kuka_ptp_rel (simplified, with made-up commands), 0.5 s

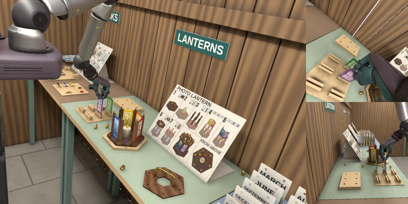R joints -22 70 22 114 38 -53 -22, 417 253 124, 6 1 -100, 99 13 6, 0, tips 15 39 124, 24 51 125, 4 51 125, -10 40 62, -19 35 59. Torso joints 976. Base. Camera -32 -948 646, 51 78 -37, 86 -48 16

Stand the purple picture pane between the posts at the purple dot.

PTP_REL {A1 0.99, A2 -10.28, A3 2.23, A4 4.93, A5 6.42, A6 3.58, A7 -4.30}
